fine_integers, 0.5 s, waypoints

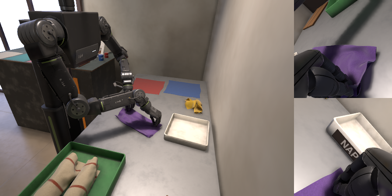R 481 25 813, 3 0 -100, 100 9 3, 0, tips 13 35 104, 17 40 105, 5 36 104, -11 39 102, -23 40 92. L 287 92 832, 0 -2 -100, -47 88 -2, 0, tips 13 -34 106, 18 -45 106, 5 -43 107, -10 -38 103, -23 -40 92. Base. Camera 613 -721 1383, -21 85 -48, 97 26 3
48064,2477,81292,21111,23055,326,0,1293,3517,10408,1709,4045,10490,543,3581,10428,-1096,3880,10210,-2338,4018,9164,28652,9166,83228,-7577,30483,-291,0,1278,-3406,10593,1809,-4468,10627,467,-4283,10689,-1046,-3819,10265,-2282,-3992,9183,0,0,0

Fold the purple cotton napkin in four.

47906,1161,84113,21002,23025,457,0,1560,5736,9306,1621,2651,9866,450,3176,10185,-1096,3780,10210,-2317,4069,9155,28806,8828,84125,-7157,30552,-427,0,1622,-6468,9228,1612,-2774,9893,426,-3225,10113,-1043,-3889,10256,-2263,-4045,9178,0,-7,-1
